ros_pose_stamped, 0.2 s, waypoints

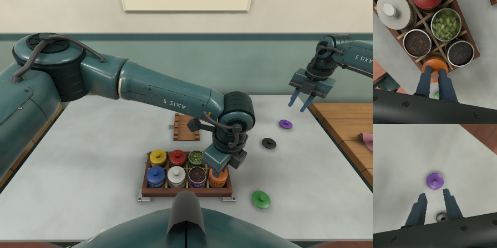R 586 -406 105, 0 0 -100, -70 -71 0, 32. L 338 -89 86, 0 0 -100, 71 -71 0, 15. Base. Head 0 46. Camera 110 0 500, 70 0 -72, 0 -100 0
right_pose: {position: {x: 0.5864, y: -0.4058, z: 0.1046}, orientation: {x: -0.925, y: 0.381, z: 0.000, w: 0.001}}
right_gripper: {position: 0.0318}
left_pose: {position: {x: 0.3376, y: -0.0890, z: 0.0856}, orientation: {x: 0.923, y: 0.384, z: 0.002, w: 0.000}}
left_gripper: {position: 0.0151}
base: {forward: 0.0000, left: 0.0000, turn_left: 0.000}
head: {pan: -0.001, tilt: 0.801}

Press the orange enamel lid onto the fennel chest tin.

right_pose: {position: {x: 0.5863, y: -0.4062, z: 0.1039}, orientation: {x: -0.925, y: 0.381, z: 0.000, w: 0.001}}
left_pose: {position: {x: 0.3381, y: -0.0889, z: 0.0868}, orientation: {x: 0.923, y: 0.384, z: 0.002, w: 0.000}}
left_gripper: {position: 0.0000}
